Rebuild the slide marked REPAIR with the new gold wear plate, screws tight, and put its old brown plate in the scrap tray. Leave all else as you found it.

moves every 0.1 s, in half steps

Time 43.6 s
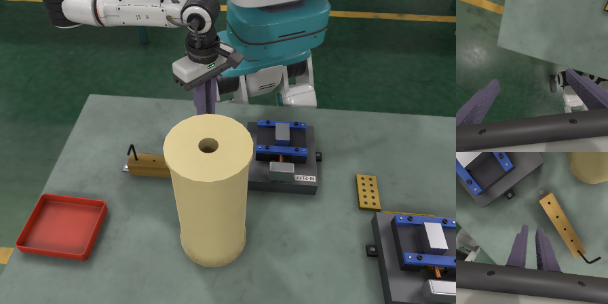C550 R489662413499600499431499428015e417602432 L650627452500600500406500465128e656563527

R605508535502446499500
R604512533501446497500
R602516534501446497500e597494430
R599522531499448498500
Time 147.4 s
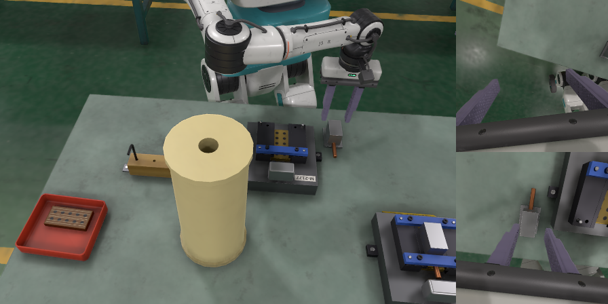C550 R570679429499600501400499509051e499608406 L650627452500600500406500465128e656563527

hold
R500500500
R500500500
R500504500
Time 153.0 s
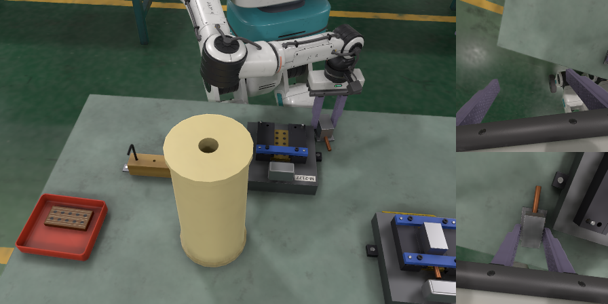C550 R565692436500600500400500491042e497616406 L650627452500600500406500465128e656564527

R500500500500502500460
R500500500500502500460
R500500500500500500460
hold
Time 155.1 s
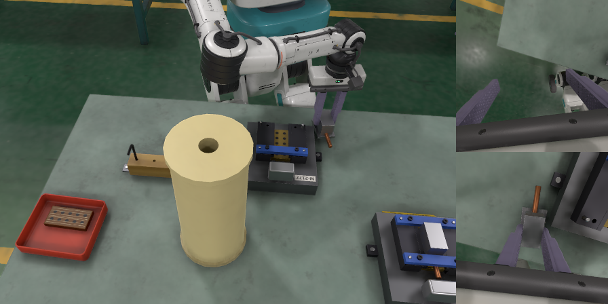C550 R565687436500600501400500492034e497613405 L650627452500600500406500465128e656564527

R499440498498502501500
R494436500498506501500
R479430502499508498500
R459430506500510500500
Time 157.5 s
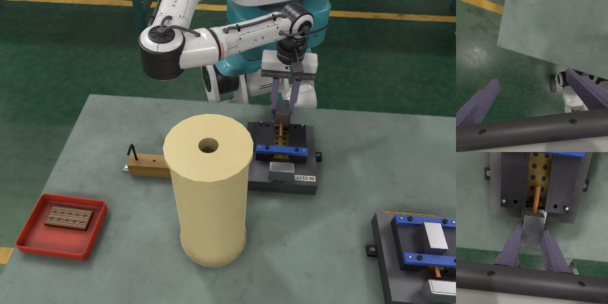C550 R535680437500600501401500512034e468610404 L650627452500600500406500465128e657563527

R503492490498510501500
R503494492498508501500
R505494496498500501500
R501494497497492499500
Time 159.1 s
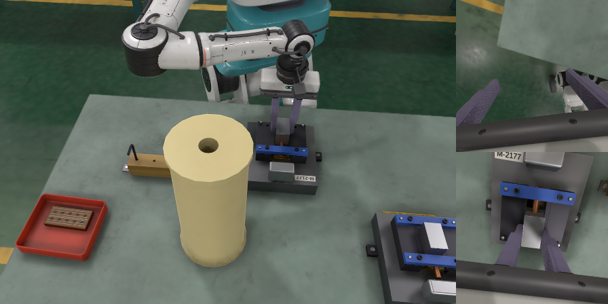C550 R534680418500600501400500508034e459609405 L650627452500600500406500465128e657563527

R497496477
R498496490
hold
hold
R501500502500500500510
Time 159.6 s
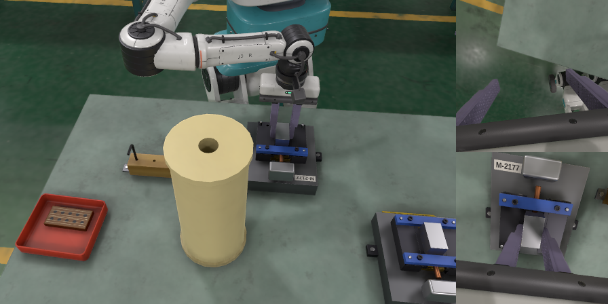C550 R533680415500600500400500508034e459609405 L650627452500600500406500465128e657563527

hold
hold
hold
hold
hold
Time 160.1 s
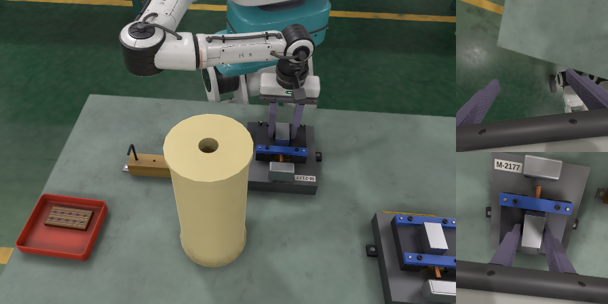C550 R533680415500600500400500508044e459609405 L650627452500600500406500465128e657563527

R500486500
R500468500e499476498
R499456498
R495450498500500500490
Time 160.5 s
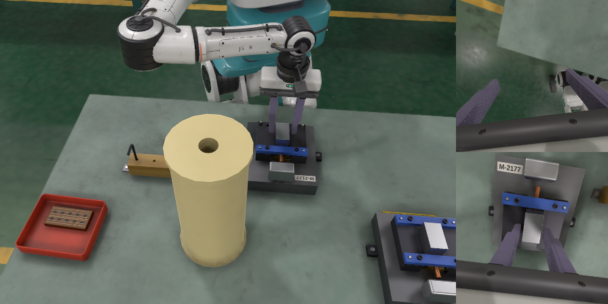C550 R533675415500600500400500508044e459605405 L650627452500600500407500465128e656564527

R476454488
R452466478
R431480470
R417496465
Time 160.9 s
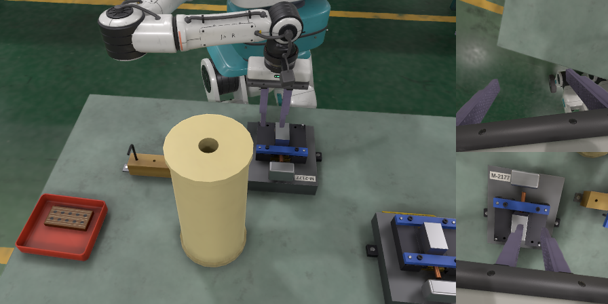C550 R523666411501600500400501508034e448602409 L650627452500600500406500465128e656564527

R411506463
R413510462
R413512462e429502548
R413512462e438500549
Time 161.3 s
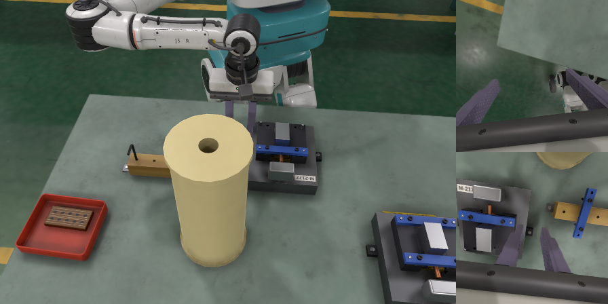C550 R504668403501600501400501508034e430604419 L650627452500600500406500465128e656564527

R413514462e444504549
R413516462e451506548
R414518464e456504546
R418520464
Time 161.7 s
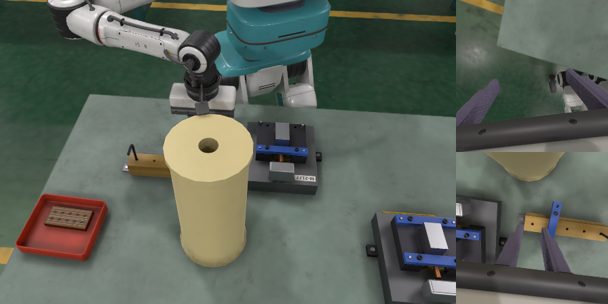C550 R487671395501600501400501508034e418605431 L650627452500600500406500465128e656564527

R434522471
R453520480
R474512489
hold
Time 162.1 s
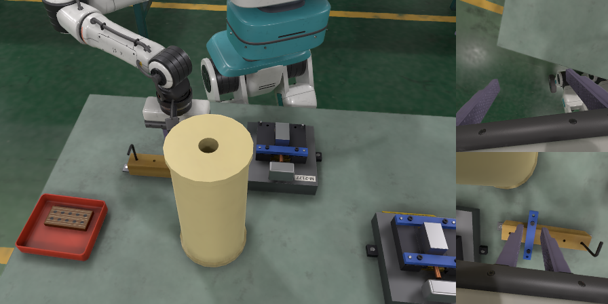C550 R473675390501600501400500508034e414605436 L650627452500600500406500465128e656564527

hold
hold
hold
hold
R504500498
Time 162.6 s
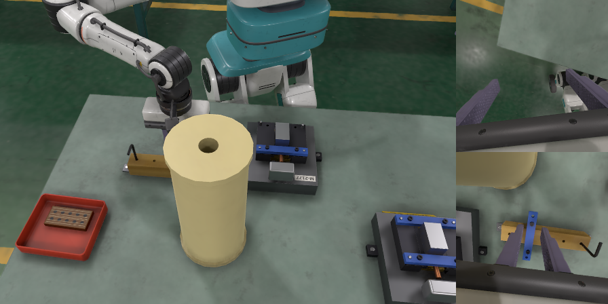C550 R473675389500600500400500508034e414605436 L650627452500600500406500465128e656564527

hold
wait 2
R500500500500500500494
R502498499
hold
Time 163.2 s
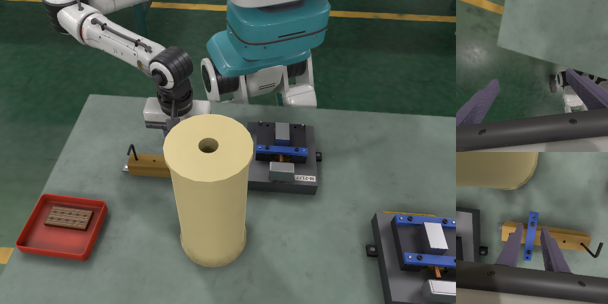C550 R474675389500600500400500508028e415605435 L650627452500600500406500465128e656564527

hold
hold
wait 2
R498520501
R498540501
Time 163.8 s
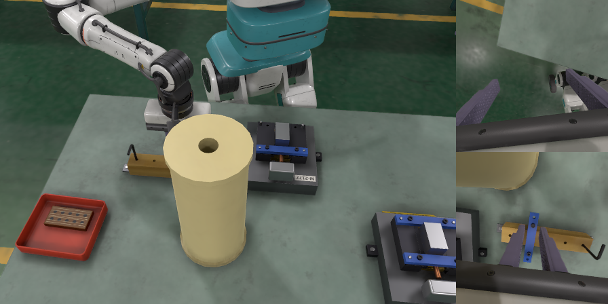C550 R474677389500600500400500508028e415606435 L650627452500600500406500465128e656564527

R498548501
R500546500
R501534502
R500518500
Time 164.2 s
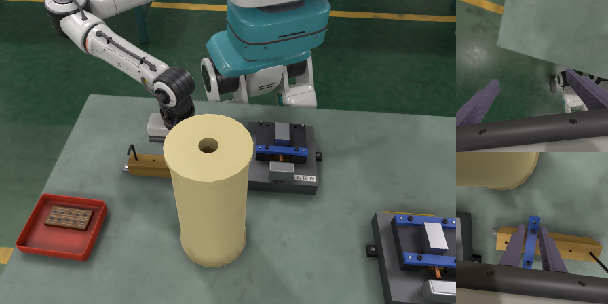C550 R474687389500600500400500508028e415608435 L650627452500600500406500465128e656564527

R498508501
hold
R500500500
R500500500500500500472
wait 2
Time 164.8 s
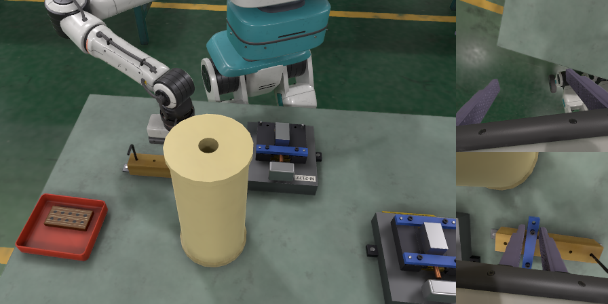C550 R474687389500600500400500508028e415608435 L650627452500600500406500465128e656564527

hold
hold
hold
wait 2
R500488500
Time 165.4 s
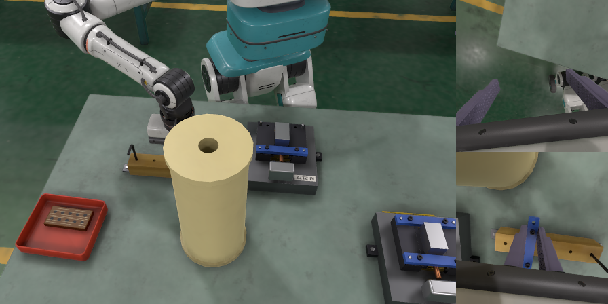C550 R474687390500600500400500508019e415608435 L650627452500600500406500465128e656564527

R500474500
R502454499
R505442502500496500500
R532448519500474500500
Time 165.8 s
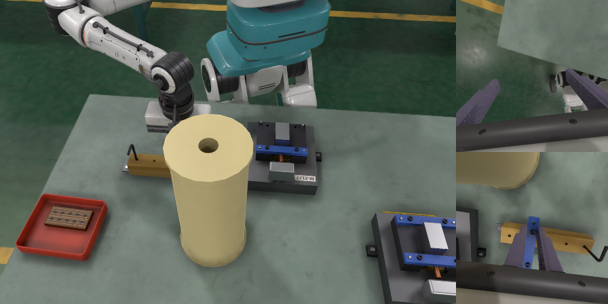C550 R475677390500600500400500504019e415606435 L650627452500600500406500465128e656564527

R560458536500450500500
R578470548501436502500e530490462 Le500500500
R587476553503432501500e539488454
R589480554502432499500e547492451
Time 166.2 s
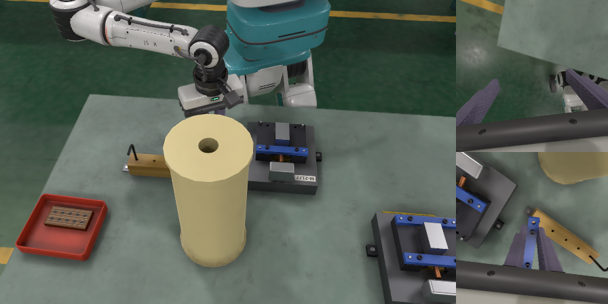C550 R493671401499600500410499456019e421605428 L650627452500600500406500465128e656563527

R587482555502430499500e554496448
R587484555502430499500e560496447
R590484556502432499500e570492445
R590486556502432499500e582488447
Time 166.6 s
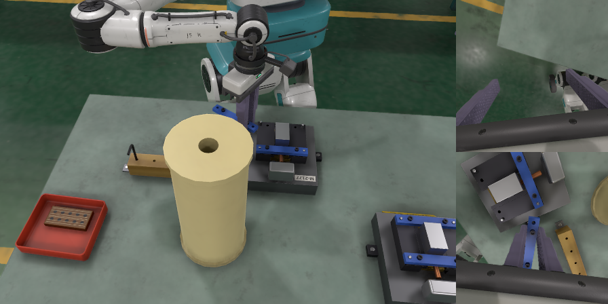C550 R510668412499600500440500420019e435603415 L650627452500600500406500465128e656563527

R589488554501432497500
R585496554502434499500
R582504547500440500500
R583506524499464498500
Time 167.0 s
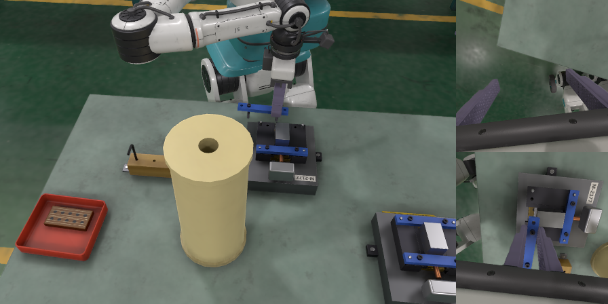C550 R531667424499600500490500400019e457602406 L650627452500600500406500465128e656564527

R579504502501488497500
R557504496
R532506498
R513512499
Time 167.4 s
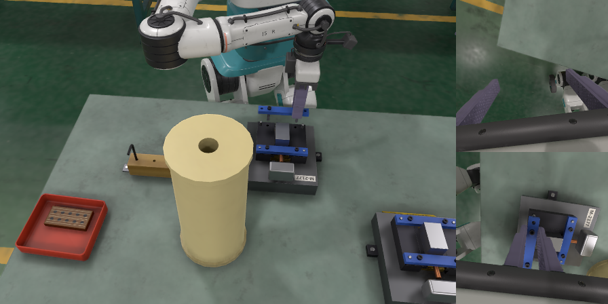C550 R542669424500600501492501400019e470603403 L650627452500600500406500465128e656564527

R504514498
R499508498
hold
hold
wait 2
